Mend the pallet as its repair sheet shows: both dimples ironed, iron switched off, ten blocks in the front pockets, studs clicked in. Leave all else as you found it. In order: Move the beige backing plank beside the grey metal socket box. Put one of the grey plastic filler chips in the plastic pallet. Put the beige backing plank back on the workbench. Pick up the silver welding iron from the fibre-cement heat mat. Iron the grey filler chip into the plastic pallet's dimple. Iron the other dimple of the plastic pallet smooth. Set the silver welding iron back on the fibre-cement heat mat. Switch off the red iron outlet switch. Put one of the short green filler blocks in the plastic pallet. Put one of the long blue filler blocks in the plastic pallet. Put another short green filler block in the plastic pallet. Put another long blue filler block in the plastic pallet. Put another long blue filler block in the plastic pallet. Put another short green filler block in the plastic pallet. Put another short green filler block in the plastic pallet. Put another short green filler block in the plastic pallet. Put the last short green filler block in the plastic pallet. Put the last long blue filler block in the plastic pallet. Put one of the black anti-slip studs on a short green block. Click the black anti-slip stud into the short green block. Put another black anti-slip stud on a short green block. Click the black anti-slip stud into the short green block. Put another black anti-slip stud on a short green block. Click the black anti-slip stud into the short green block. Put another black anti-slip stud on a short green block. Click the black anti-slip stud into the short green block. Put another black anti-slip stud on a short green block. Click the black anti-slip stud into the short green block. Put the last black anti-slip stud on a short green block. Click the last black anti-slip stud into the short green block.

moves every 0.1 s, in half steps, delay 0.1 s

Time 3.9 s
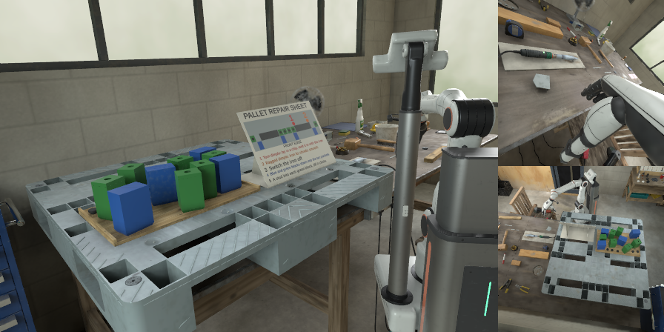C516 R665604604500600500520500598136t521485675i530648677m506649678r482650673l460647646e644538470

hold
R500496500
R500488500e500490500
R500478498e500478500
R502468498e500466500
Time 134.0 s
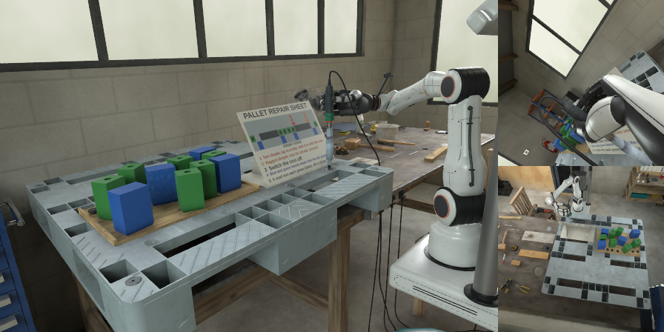C516 R578531579426496433433495574026t522545676i530593677m506592677r482591673l460593655e655519497

R504494498
R508490500
R514490502
R518492501
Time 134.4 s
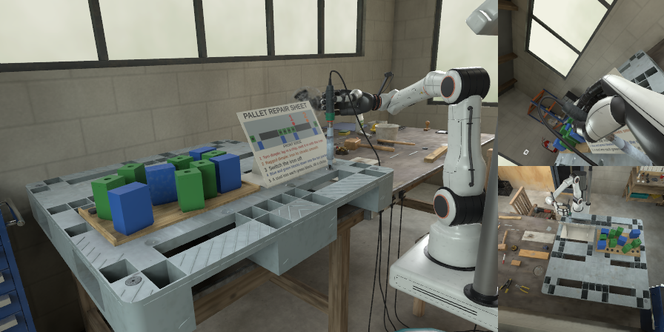C516 R580530579426496433433495574026t522545676i529593677m506592677r482591673l460593655e655519497

R514496502
R510500500
R504502498
R502502498
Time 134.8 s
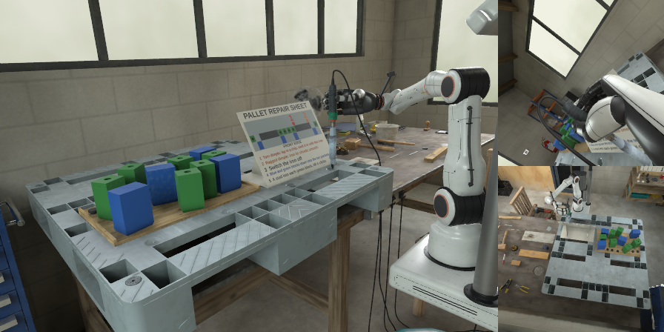C516 R582531580426496433433495574026t522545676i529593677m506592677r482591673l460593655e656519497

hold
hold
hold
hold
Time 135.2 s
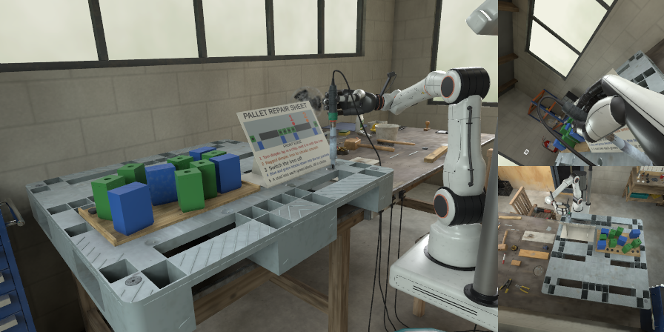C516 R582531580426496433433495574026t522545676i529593677m506592677r482591673l460593655e656519497

hold
hold
hold
hold
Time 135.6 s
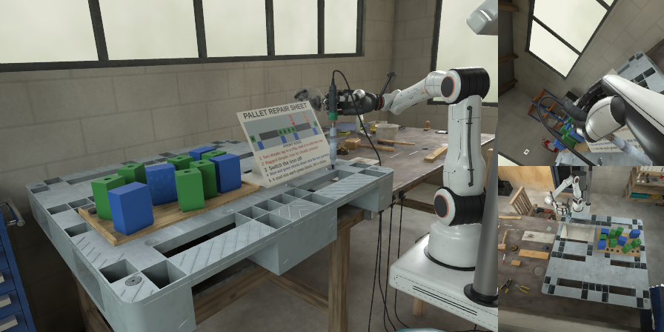C516 R582531580426496433433495574026t522545676i529593677m506592677r482591673l460593655e656519497

hold
hold
hold
hold
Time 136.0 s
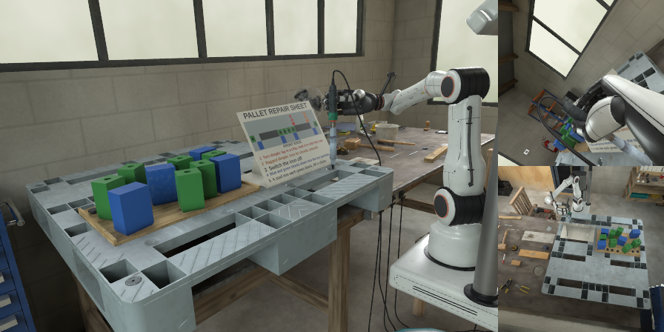C516 R582531580426496433433495574026t522545676i530593677m506592677r482591673l460593655e656519497

hold
hold
hold
hold
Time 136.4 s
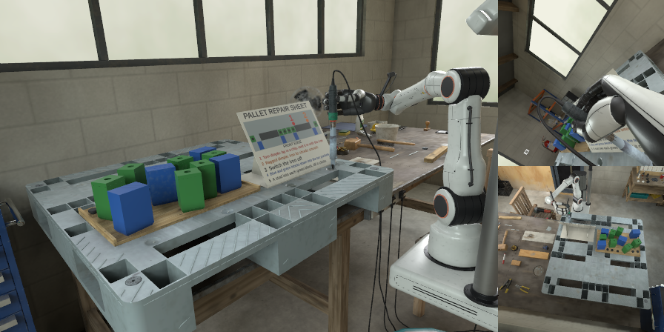C516 R582531580426496433433495574026t522545676i530593677m506592677r482591673l460593655e656519497

hold
R496496496
R492492490
R488492484
